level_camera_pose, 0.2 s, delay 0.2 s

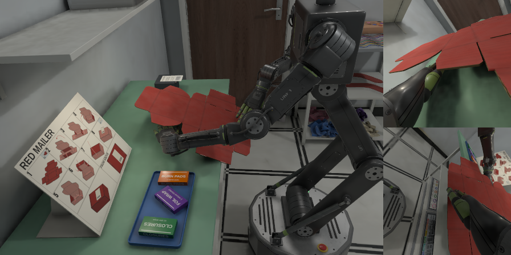R 228 732 1208, -16 98 14, -56 3 -83, 29, tips 56 104 74, 27 144 97, 5 152 103, -18 145 98, -39 121 88. L -145 726 1021, -9 92 39, 21 40 -89, 30, tips 56 -104 75, 27 -144 97, 4 -153 102, -18 -145 97, -39 -120 88. Base. Camera 1517, -4 53 85, 100 8 0
R557683552484598514444503417029t500500500i500500500m500500500r500500500l500500500 L464682505491592539521540411030t500500500i500500500m500500500r500500500l500500500 B500500500

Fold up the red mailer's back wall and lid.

R556670552505600509442510419029m499501499l499502497 L464682505491592539521540411029t499500500m501500501l499498497
